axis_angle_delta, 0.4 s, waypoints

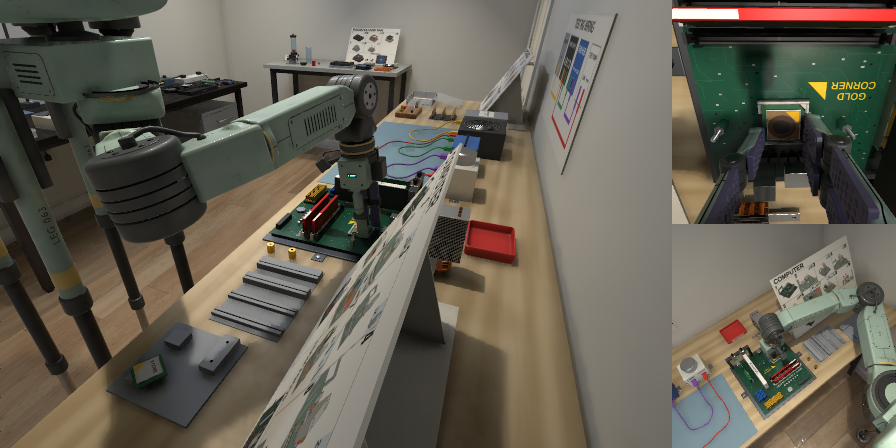R 646 132 40, 14 4 -99, 1 100 4, 35. Base. Camera 823 -479 410, -32 80 -51, 93 37 1

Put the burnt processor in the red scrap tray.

position: 0.0 0.0 -0.1; gripper: 2.5
base: -0.1 0.0 0.0
